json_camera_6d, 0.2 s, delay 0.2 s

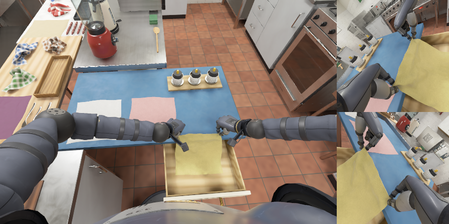R 253 100 788, 0 53 85, -57 -69 44, 0, tips 15 38 125, 17 52 126, 6 45 63, -10 43 56, -22 42 51. L 43 115 778, 0 53 85, -60 67 -43, 0, tips 16 -39 125, 17 -52 126, 6 -45 63, -10 -43 56, -22 -41 51. Base. Head -5 58. Camera 1610, 0 -53 -85
{"right": {"position": [0.253, 0.100, 0.788], "rotation": [-0.819, 0.486, -0.305, -0.574, -0.693, 0.436], "gripper": 0.000, "thumb": [0.015, 0.038, 0.125], "index": [0.017, 0.052, 0.126], "middle": [0.006, 0.045, 0.063], "ring": [-0.010, 0.043, 0.056], "little": [-0.022, 0.042, 0.051]}, "left": {"position": [0.043, 0.115, 0.778], "rotation": [0.797, 0.511, -0.322, -0.604, 0.673, -0.426], "gripper": 0.000, "thumb": [0.016, -0.039, 0.125], "index": [0.017, -0.052, 0.126], "middle": [0.006, -0.045, 0.063], "ring": [-0.010, -0.043, 0.056], "little": [-0.022, -0.041, 0.051]}, "base": [0.000, 0.000, 0.000], "head": [-0.088, 1.011]}

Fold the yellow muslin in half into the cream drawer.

{"right": {"position": [0.253, 0.103, 0.787], "rotation": [-0.819, 0.486, -0.304, -0.573, -0.694, 0.436], "gripper": 0.000, "thumb": [0.016, 0.051, 0.121], "index": [0.019, 0.041, 0.122], "middle": [0.006, 0.045, 0.063], "ring": [-0.010, 0.044, 0.056], "little": [-0.021, 0.042, 0.051]}, "left": {"position": [0.043, 0.118, 0.777], "rotation": [0.797, 0.511, -0.322, -0.604, 0.674, -0.426], "gripper": 0.000, "thumb": [0.016, -0.051, 0.122], "index": [0.018, -0.041, 0.122], "middle": [0.006, -0.045, 0.063], "ring": [-0.010, -0.043, 0.056], "little": [-0.021, -0.041, 0.051]}, "base": [0.000, 0.000, 0.000], "head": [-0.087, 1.010]}
